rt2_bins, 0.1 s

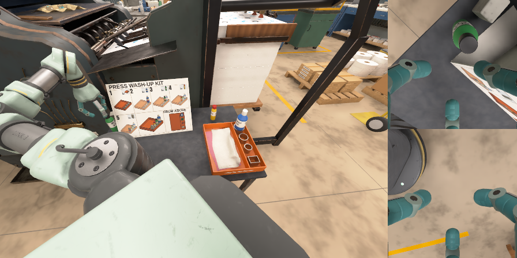R 302 -353 203, 0 -1 -100, 8 -100 1, 55, tips 0 -35 146, 31 18 146, -31 18 146. L 48 738 177, 1 -1 -100, 72 69 0, 55, tips 0 36 146, 31 -18 147, -31 -18 147. Base. Head 49 48. Camera 72 60 604, 44 50 -74, 75 -66 0

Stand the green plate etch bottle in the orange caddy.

0 128 128 128 128 128 128 156 128 128 128 128 128 128 128 128 128 133 133 123 128 128 128 155 128 128 128 128 128 128 128 128 128 128 128 128 128 128
